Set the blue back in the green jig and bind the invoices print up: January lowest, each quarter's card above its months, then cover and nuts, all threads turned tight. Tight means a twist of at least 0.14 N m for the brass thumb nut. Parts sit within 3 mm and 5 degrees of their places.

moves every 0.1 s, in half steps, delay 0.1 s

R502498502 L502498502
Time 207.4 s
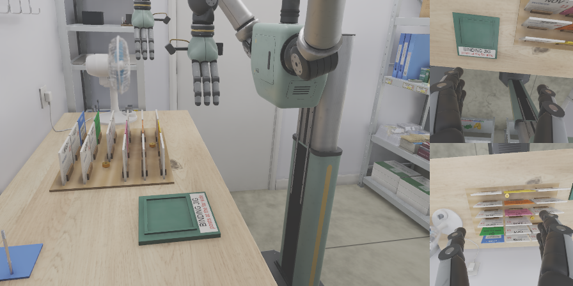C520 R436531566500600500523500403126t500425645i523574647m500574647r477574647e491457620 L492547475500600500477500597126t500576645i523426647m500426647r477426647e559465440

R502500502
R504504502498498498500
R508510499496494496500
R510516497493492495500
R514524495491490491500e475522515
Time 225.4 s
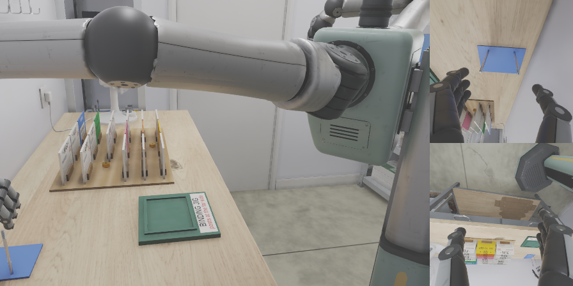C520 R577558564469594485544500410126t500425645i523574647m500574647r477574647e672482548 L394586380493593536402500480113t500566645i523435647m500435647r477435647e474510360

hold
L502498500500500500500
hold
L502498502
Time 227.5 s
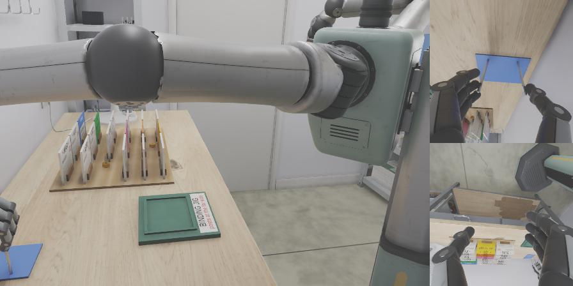C520 R577558564469594485544500410088t500443645i523548646m500548646r477548646e672482548 L395597380492593535402500479083t500552645i523455647m500451647r477455647e475515356

Rt500509499i500489500m500489500r500489500 Lt500482500i500511500m500516500r500511500
Rt500510500i500488500m500488500r500488500 Lt500479499i500511499m500515499r500511499
Rt500510500i500488500m500488500r500488500 Lt500476497i500513498m500521498r500513498
Rt500510500i500488500m500488500r500488500 L502496502498500500500t500481498i500508499m500521499r500508499
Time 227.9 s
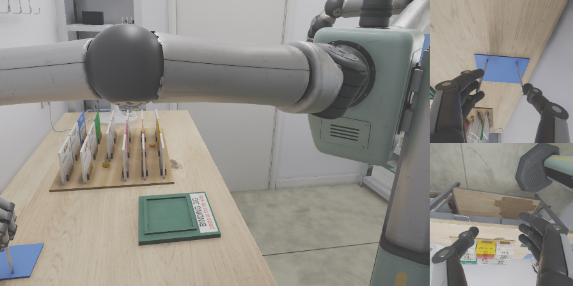C520 R577558564469594485544500410066t500452645i523536646m500536646r477536646e672482548 L395597380492593535402500479080t500547646i523465646m500450647r477465646e475515356

Rt500510500i500488500m500488500r500488500 L503494506494500499500t500489499i500503500m500520499r500503500
Rt500510500i500489500m500489500r500489500 L500486518484500498500t500494500i500497501m500518500r500498501
Rt500511500i500495500m500495500r500495500 L497478530473500495500t500497500i500495501m500517500r500495501
Rt500512500i500496500m500496500r500496500 L494470541463502492500t500498500i500495501m500515500r500495501
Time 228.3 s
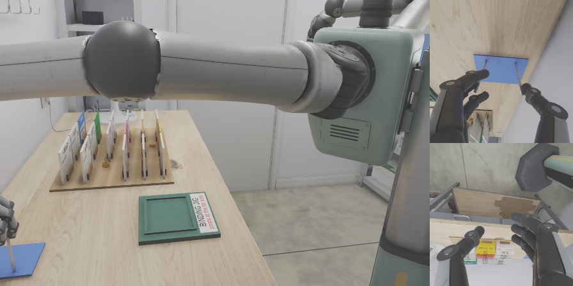C520 R577558563469594485544500410042t500463645i523522647m500522647r477522647e672482548 L395595382494596528402500479080t500547645i523469646m500449647r477469646e472512362

Rt500512500 L493464545459500492500t500498500i500496501r500495501
Rt500512500i500498500m500498500r500498500 L496456537465500496500t500498500i500497500m500512500
Rt500505498i500496499m500496499r500496499 L500448522477500496500t500498500i500497500r500497500
Rt500501500i500499500m500499500r500499500 L507446509490502497500m500510500
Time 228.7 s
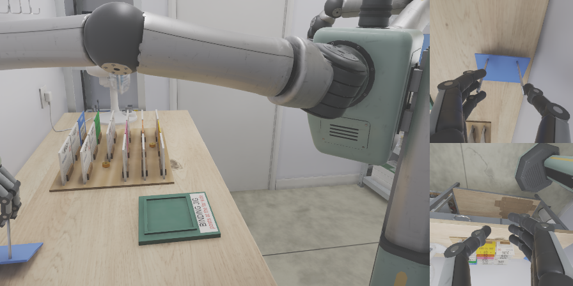C520 R577558564470594485544500410027t500475645i523520646m500520646r477520646e672482548 L393588390500600502402500479081t500551645i523464647m500452647r477464647e467507383

Rt500502500 L515456506496506498500t500497500
Rt500504500i500499500m500499500r500499500 L529474511498514500500
Rt500512496i500495498m500495498r500495498 L544488521500522500500t500495500e520470444
Rt500501500i500501500m500501500r500501500 L560496532502532500500t500494500m500509499r500501500
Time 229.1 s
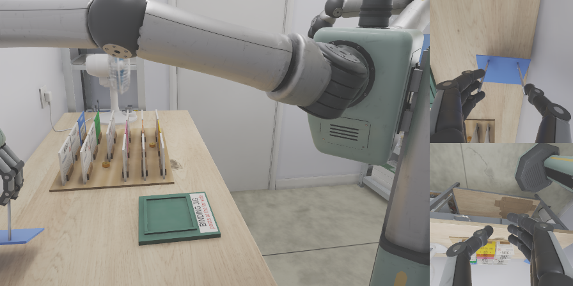C520 R577558564469594485544500410023t500478644i523518646m500518646r477518646e672482548 L397580393500600499401500486081t500552645i523463647m500454647r477463647e469501377

Rt500500501 L575498540500540500500i500501500
L586498549500548500500
Rt500498501 L594498554502552498500
L596498554502554498500t500495500
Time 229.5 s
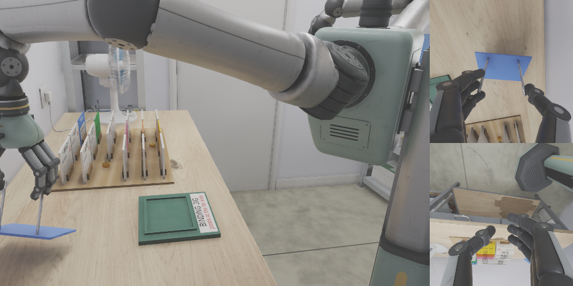C520 R577558564469594485544500410022t500480645i523519646m500519646r477519646e672482548 L413580402499600499402499519081t500552645i523463647m500453647r477463647e475499364

L600498556500556498500t500496500i500499500r500499500e515492474
L598496556500554498500e512488485
L600496556502556498500m500508500e509492489
L598498554502554498500e504494498
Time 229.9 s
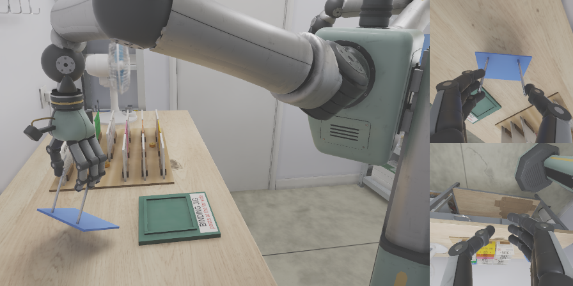C520 R577558564469594485544500410022t500479645i523519646m500519646r477519646e672482548 L434580415499600499418500557081t500552645i523463647m500454647r477463647e478497358

L596498554502554498500e501490506
L596498554502554498500e498486516
L596498556500554498500
L590500549500550498500
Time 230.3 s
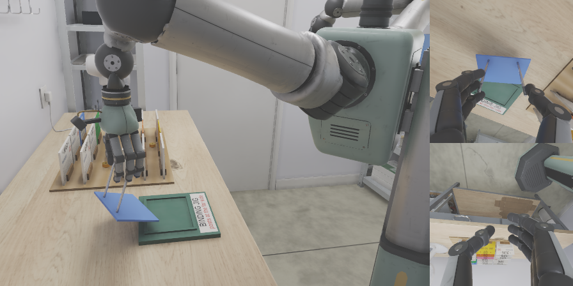C520 R577558564469594485544500410022t500479645i523519646m500519646r477519646e671482548 L454580427498600499447499585081t500552645i523463647m500454647r477463647e478494361

L577502542502542496500
L562508532502534496500
L545514523500524498500
L528512513502514500500
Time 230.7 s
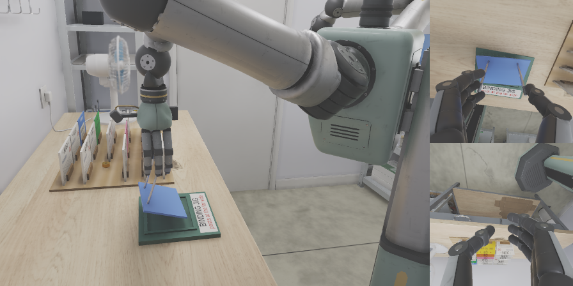C520 R577558564469594485544500410022t500479645i523519646m500519646r477519646e671482548 L469581436499600499475500597081t500552645i523463647m500454647r477463647e476493367

L513506507502508500500
hold
hold
L502498498
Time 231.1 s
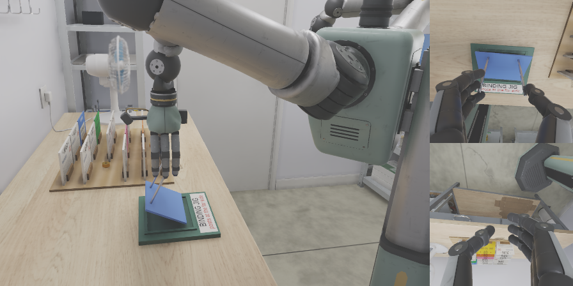C520 R577558564469594485544500410022t500479645i523519646m500519646r477519646e672482548 L472583438499600500480500598081t500552645i523463647m500454647r477463647e476493367

hold
hold
hold
L500500496
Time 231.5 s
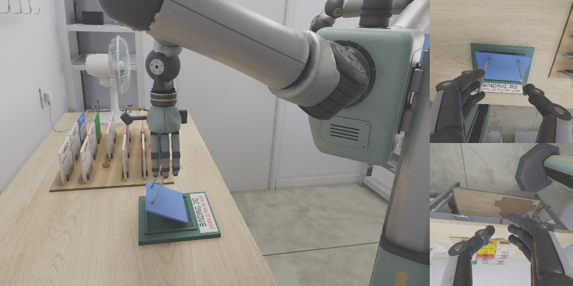C520 R577558564469594485544500410022t500479645i523519646m500519646r477519646e672482548 L472583438499600500480500598081t500552645i523463647m500454647r477463647e476493367

hold
L500500496
hold
hold
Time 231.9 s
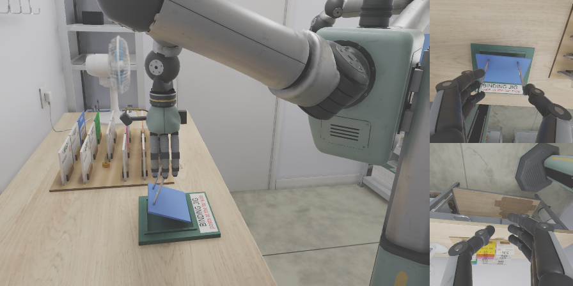C520 R577558564469594485544500410022t500479645i523519646m500519646r477519646e672482548 L472583438499600500480500598081t500552645i523463647m500454647r477463647e476493367

L504498498
L506500497500498500500
L506502499
L506502499
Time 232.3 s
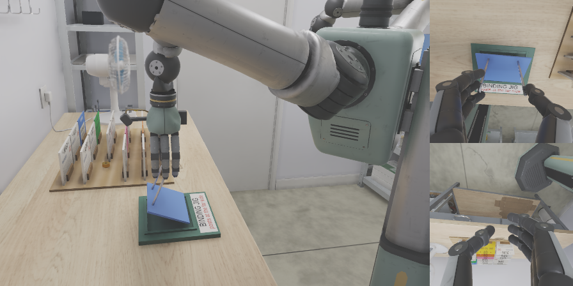C520 R577558564469594485544500410022t500479645i523519646m500519646r477519646e672482548 L472584437499600500479500598081t500552645i523463647m500454647r477463647e476493367

L504502498500498500500e501494506
L504502498
L506502499
L506502499
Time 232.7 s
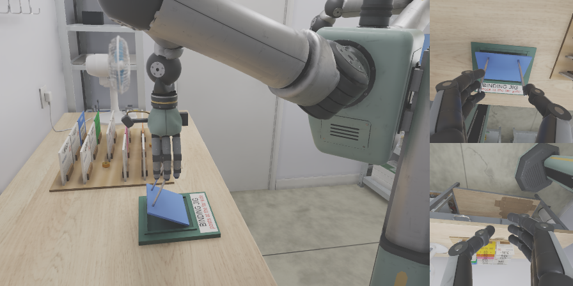C520 R577558564469594485544500410022t500479645i523519646m500519646r477519646e671482548 L473584438499600500478500598081t500552645i523463647m500454647r477463647e476493368

L506502499
L506502499
L506500499
L506498499
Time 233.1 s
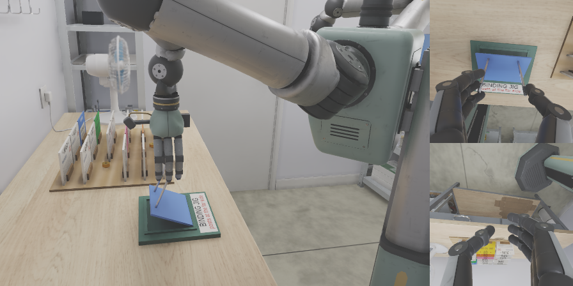C520 R577558564469594485544500410022t500479645i523519646m500519646r477519646e671482548 L474585438499600500478500598081t500552645i523463647m500454647r477463647e475493368

L508498499
L508498499
hold
L502500498500500498500
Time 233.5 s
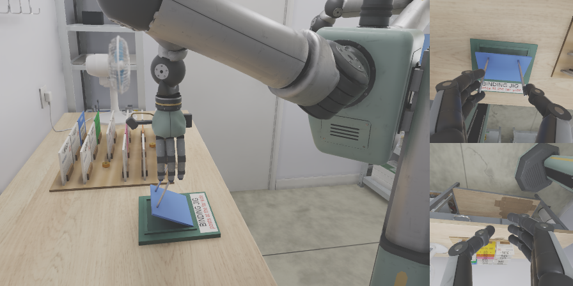C520 R577558564469594485544500410022t500479645i523519646m500519646r477519646e671482548 L475585438499600500478500598081t500552645i523463647m500454647r477463647e475493368

L494504497501500494500
L483508496503500490500
L475512493504500481500
L467518489505500471500
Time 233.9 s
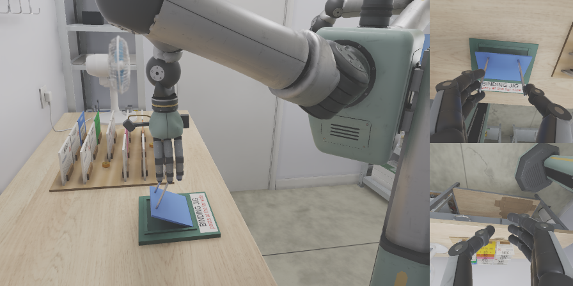C520 R577558564469594485544500410022t500479645i523519646m500519646r477519646e671482548 L473587438505600501478500598081t500552645i523463647m500454647r477463647e475496366

L463522488506500465500
L463524490506500465500
L473520493505500475500
L485512495504500483500
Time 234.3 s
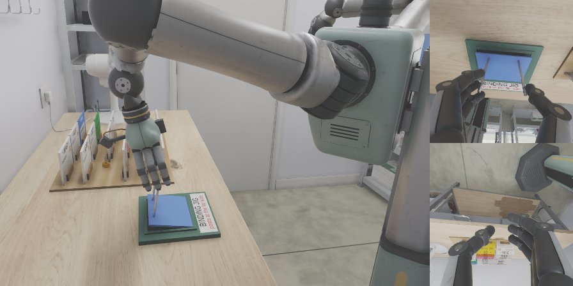C520 R577558564469594485544500410022t500479645i523519646m500519646r477519646e672482548 L465592436530595506478501598081t500552644i523463647m500454647r477463647e473501367

L496504496
hold
hold
hold
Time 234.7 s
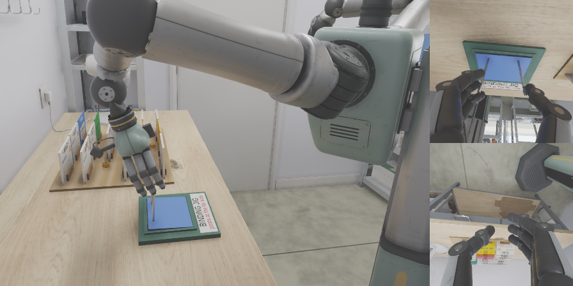C520 R577558564469594485544500410022t500479645i523519646m500519646r477519646e672482548 L464593436534594507479500598081t500552644i523463647m500454647r477463647e472501368

L496504498501500494500t500496501m500506500
L492508497501500490500t500499500m500502500
Lt500501500m500499500
L500500498500500498500i500499500r500499500
